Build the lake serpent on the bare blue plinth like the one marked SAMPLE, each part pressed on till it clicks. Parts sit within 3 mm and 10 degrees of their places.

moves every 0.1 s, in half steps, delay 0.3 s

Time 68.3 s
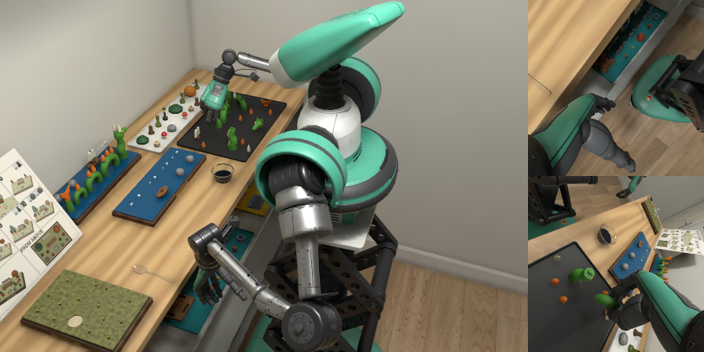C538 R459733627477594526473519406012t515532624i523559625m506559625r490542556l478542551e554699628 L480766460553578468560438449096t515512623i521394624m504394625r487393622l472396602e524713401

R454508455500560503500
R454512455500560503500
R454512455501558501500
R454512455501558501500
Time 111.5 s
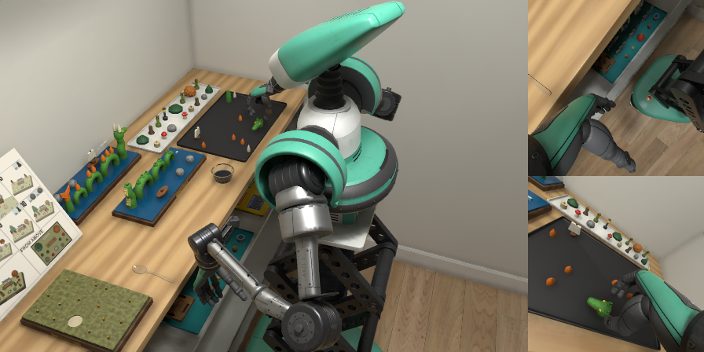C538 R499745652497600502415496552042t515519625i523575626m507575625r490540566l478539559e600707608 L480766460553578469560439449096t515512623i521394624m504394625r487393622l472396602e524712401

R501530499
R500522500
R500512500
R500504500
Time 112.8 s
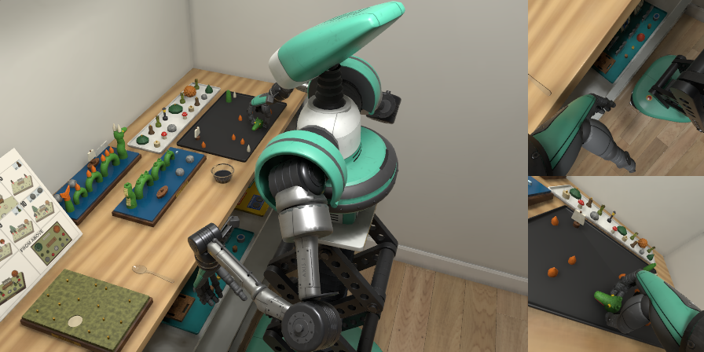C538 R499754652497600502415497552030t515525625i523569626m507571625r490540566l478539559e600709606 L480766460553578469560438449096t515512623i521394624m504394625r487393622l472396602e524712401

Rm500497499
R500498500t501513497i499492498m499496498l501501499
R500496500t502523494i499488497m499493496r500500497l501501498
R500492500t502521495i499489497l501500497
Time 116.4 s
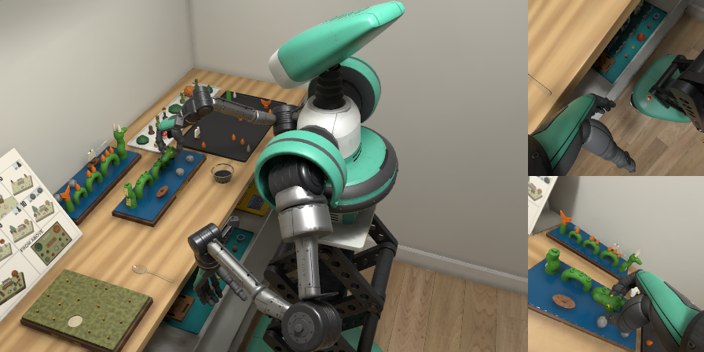C538 R429726567494600498409496540024t514526624i525565626m507564625r490543556l478542551e519719597 L480766460553578468560438449096t515512623i521394624m504394625r487393622l472396602e524712401

R436496420497496503500e450468439
R446498432497496503500e461472445
R463500455e476478465
R479504476e486486486
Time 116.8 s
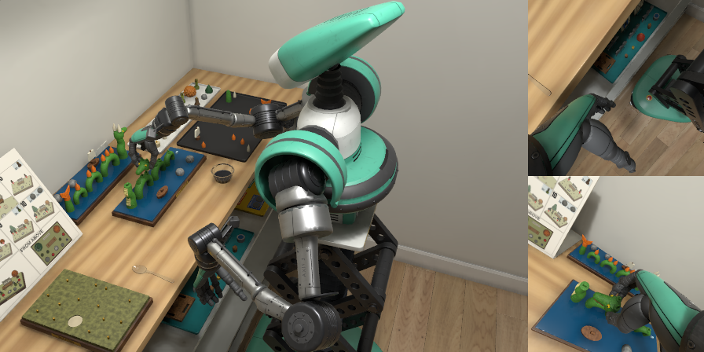C538 R415723549494600497408495538023t514526624i524564625m506564625r490543556l478542551e503710585 L480766460553578468560438449096t515512623i521394624m504394625r487393622l472396602e524713401

R490504493e496494499
Rt503522494i498486496m501493498
Rt503521494m501494498
hold
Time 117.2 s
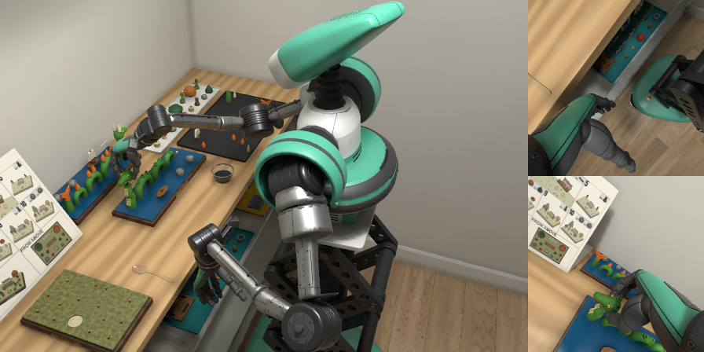C538 R404723536493600496407495536023t514526624i524565625m505564625r490543556l478542551e497705577 L480766460553578469560439449096t515512623i521394624m504394625r487393622l472396602e524712401

R501500499m500493497
R501504499501500499500
R500510500504502496500e493488501
R500514500504502496500e493484504
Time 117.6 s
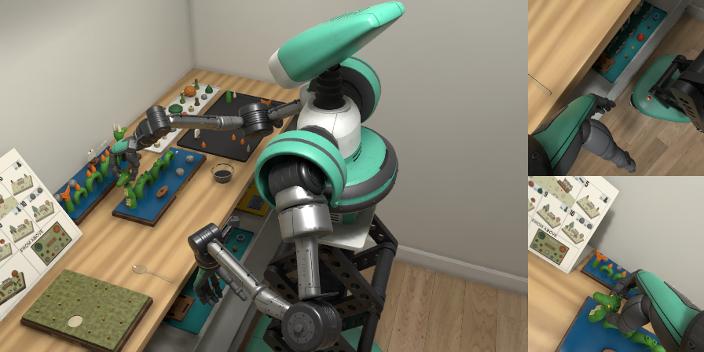C538 R404724536492600496407495536024t514526624i524565626m506564625r490543556l478542551e497705577 L480766460553578469560438449096t515512623i521394624m504394625r487393622l472396602e524713401

R500516500503502497500e497492506
R500516500e500498503
R501516501
R500518500t504523493i497485495m500491497
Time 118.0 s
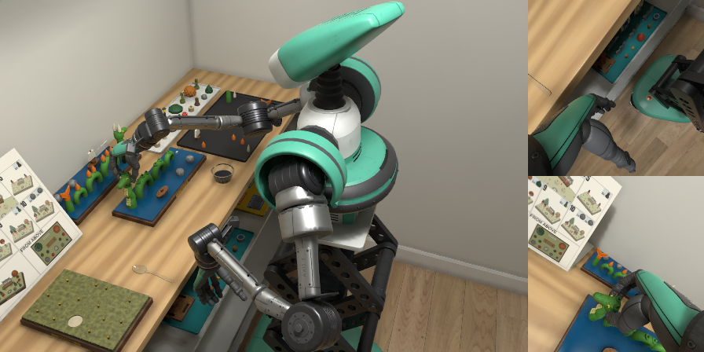C538 R404726536495600498407496537024t514526624i524565626m506564625r490543556l478542551e496703577 L480766460554578469560438449096t515512623i521394624m504394625r487393622l472396602e524712401

R500522500t504526492i497483494m500490496
R500524500t504529490i497482493m499489495
R500524500m499489496
R501524501
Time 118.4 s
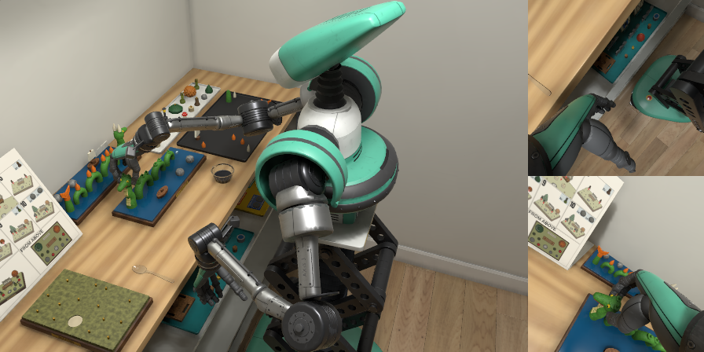C538 R404728536494600498407495537024t514526624i524565626m507564625r490543556l478542551e496703578 L480766460553578469560439449096t515512623i521394624m504394625r487393622l472396602e524712401

Ri497482494
R500518500
R500516500
R500506500
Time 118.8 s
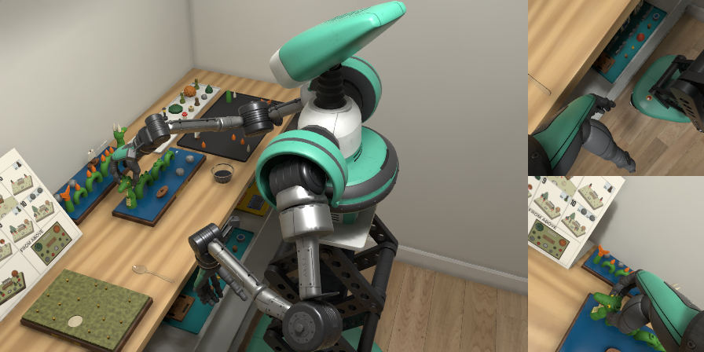C538 R404729536494600498407495537023t513526624i524564625m506564624r490543556l478542551e496703578 L480766460553578469560439449096t515512623i521394624m504394625r487393622l472396602e524712401

R500496500
R500494500
R500494500t505525492i497483494m500490497
Rt505520494i497486495m500493497
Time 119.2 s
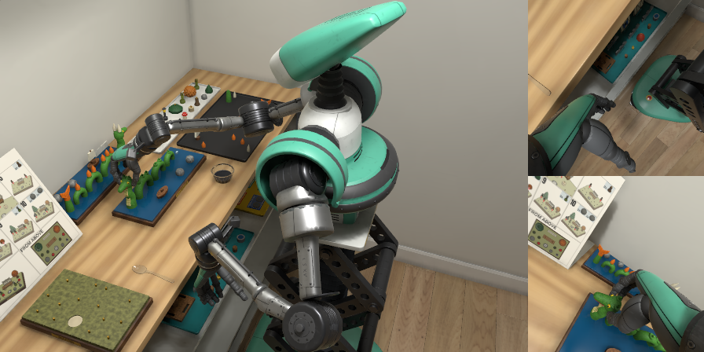C538 R404729536494600498407495537023t513527624i524565625m506564625r490543556l478542551e496703577 L480766460553578469560439449096t515512623i521394624m504394625r487393622l472396602e524712401

Rt505523493i497484495m500492497
Rt505526492i497483494m500490496
R501494499t505529490i497481493m500489495
Rt504522494i498486496m500492497
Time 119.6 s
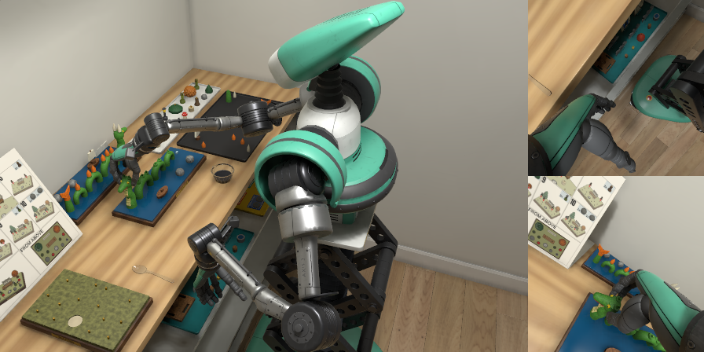C538 R404729536495600498407496537024t514526624i524565625m506564625r490543556l478542551e496703577 L480766460554578469560438449096t515512623i521394624m504394625r487393622l472396602e524712401

R501498499t501508499i500495499m500497499
Rt500499500i500501500m500501500
R501500499t500499500i500501500m500501500
Rt500498500i500502500m500502500
Rt500498500i500502500m500502500
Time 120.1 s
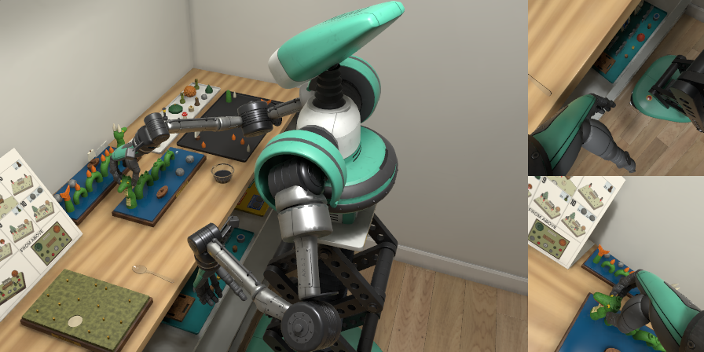C538 R404728536495600498407496537025t514525625i524565626m506564625r490543556l478542551e496703577 L480766460554578469560438449096t515512623i521394624m504394625r487393622l472396602e524712401

Rt501496499i500505499m500505499r500499501l500499501
R501500501t501498500m500505500r500500503l501497503
Rm500503500r500499504l501498505
R500492503t501501500r500497505l500499503
R499480501r500498505l500501504
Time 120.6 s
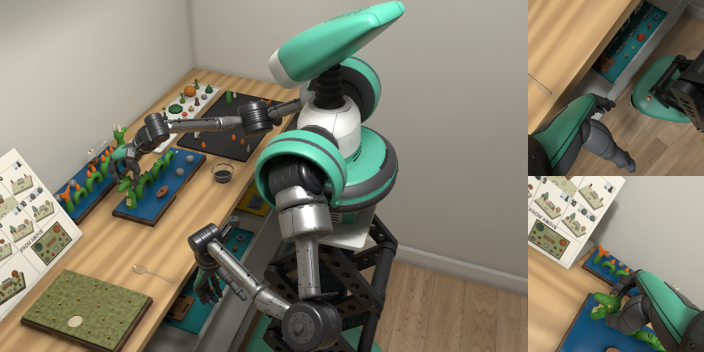C538 R404728536495600498407496537032t514522625i524569626m506569625r490543556l478542551e496703577 L480766460554578469560438449096t515512623i521394624m504394625r487393622l472396602e524712401

R501460501r500499505l500500503
R504446507i500499500
R510446527500504500500r500500502l500500502
R519456549500508500500t500503500i500498500m500497500l501499502
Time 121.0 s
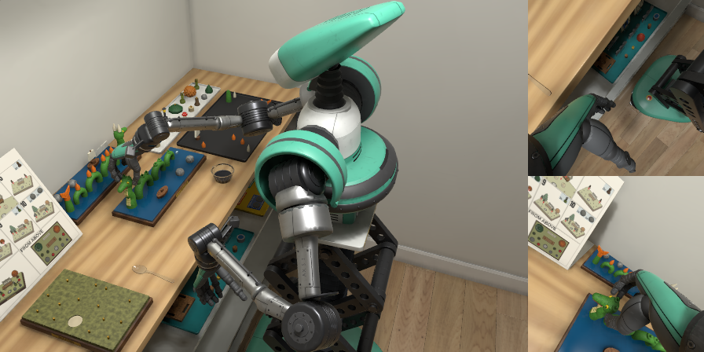C538 R404726536495600498407496537035t515521624i524572625m506572625r490540562l478540556e496702577 L480766460554578469560438449096t515512623i521394624m504394625r487393622l472396602e524712401

R530474578501512499500i500499500m500498499
R540492599501514499500t501512497i499496499m500495498r500500498l501500499e533508572
R543502610501514499500t500501500i500501500m501500500r500500501l501500500e542500592
R545506614501516499500t500507499i500497500m500497500r500500499l500500499e549500587
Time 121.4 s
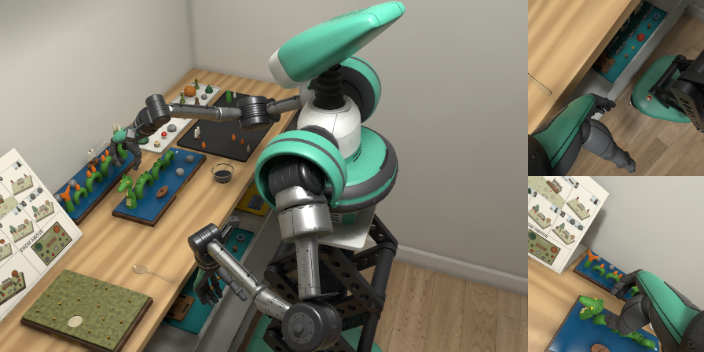C538 R406716542494600498408496540034t515522624i524571625m506571625r490540566l478539559e496700581 L480766460554578469560439449096t515512623i521394624m504394625r487393622l472396602e524712401

R546508616501516499500t499495501i501501501m500501501r500500501l500500501e556508575
R546508613501516499500i500499501e560510565
R546510613501516499500e563508559
R545510614501516499500e564504555
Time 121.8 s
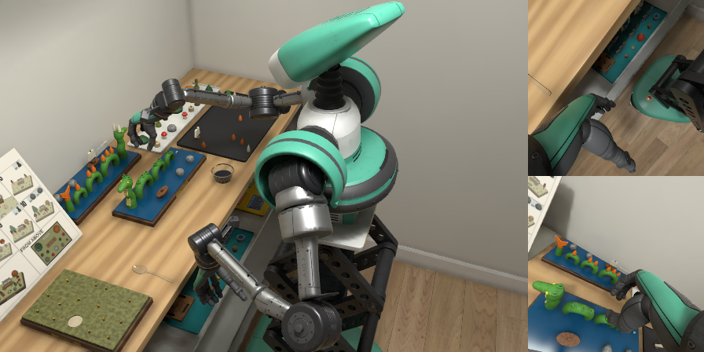C538 R415715565495600500413495550025t516529624i523569625m506568625r490540566l479539559e504701598 L480766460554578469560438449096t515512623i521394624m504394625r487393622l472396602e524713401

R545512614501516499500e564500552
R545514611501516499500e565498548
R545514611500516500500
R545514611500516500500
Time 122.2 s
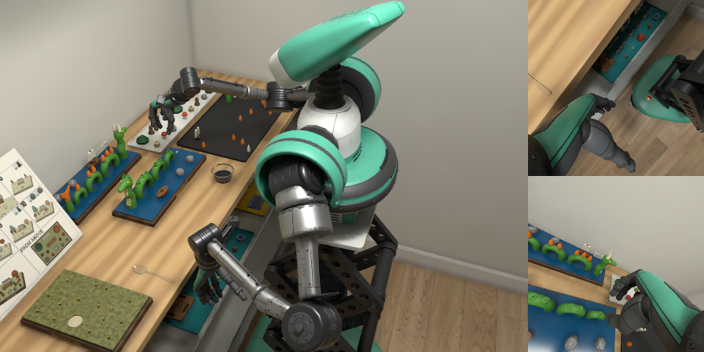C538 R425717590495600501420495560029t515525624i523569626m506569625r490540566l479539560e518703612 L480766460554578469560439449096t515512623i521394624m504394625r487393622l472396602e524712401

R543516613501516499500
R543516613501516499500
R545518611503518500500
R545518611503518500500
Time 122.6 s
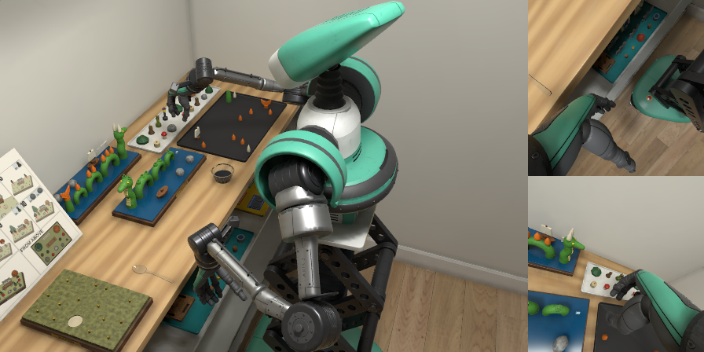C538 R435720614495600501428495569029t515525624i523568626m506569625r490540566l479539560e533702621 L480766460553578469560439449096t515512623i521394624m504394625r487393622l472396602e524712401

R545520611501516499500
R545520611501516499500
R545522611500516500500
R545522611501516501500
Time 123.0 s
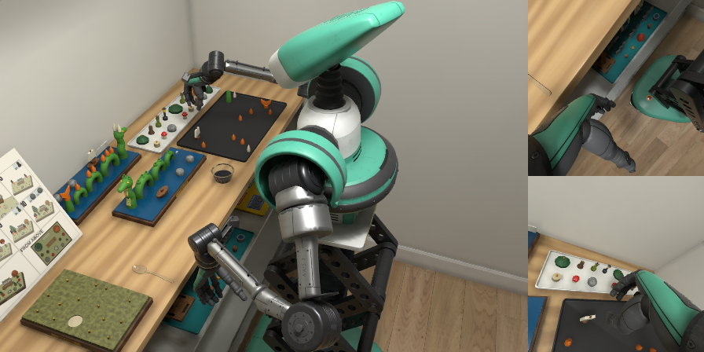C538 R444724639496600503437495578029t515525624i523568626m506569625r490540566l479539560e545700627 L480766460554578469560439449096t515512623i521394624m504394625r487393622l472396602e524712401

R545522611503516500500
R543524610501516499500
R543526610501516499500
R540526607503516500500
